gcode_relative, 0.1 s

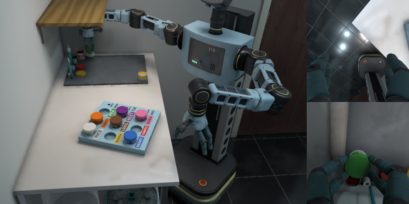R 244 -758 905, 0 0 -100, 56 83 0, 39, tips 19 -27 130, 19 28 131, -19 27 130, -19 -27 131. L 532 236 949, 0 0 -100, 0 -100 0, 112, tips 19 66 131, 19 -66 131, -19 -66 131, -19 66 131. Base. Camera 1218 635 1676, -61 -53 -58, -67 74 2

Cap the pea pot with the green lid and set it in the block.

T1 G91 G1 X9.8 Y15.1 Z-1.1 A0.0 B0.0 C0.6 S23.5
